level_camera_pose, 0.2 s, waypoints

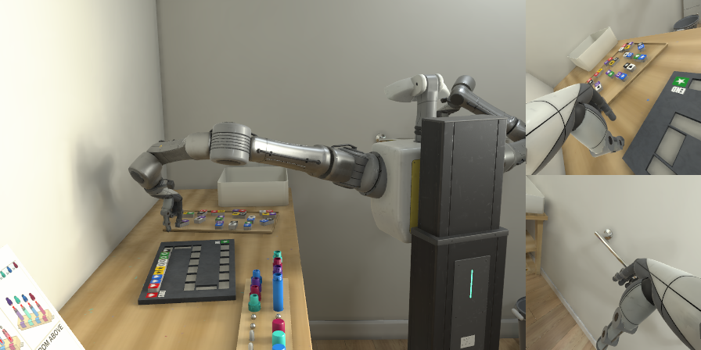R 733 288 2095, 0 100 0, -30 0 95, 104, tips 9 -10 133, 25 112 135, 7 113 135, -11 113 131. L -303 488 1577, 0 100 -1, -38 -1 -92, 19, tips 15 -26 134, 17 -76 135, 7 -47 80, -11 -43 71. Base. Camera 1349, 0 20 98, 100 2 0
R683572774500600500470500595104t500500500i500500500m500500500r500500500 L424622644500600499462499408019t500500500i500500500m500500500r500500500 B500500500

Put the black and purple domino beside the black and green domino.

L424622656500600499496499400019r500500499
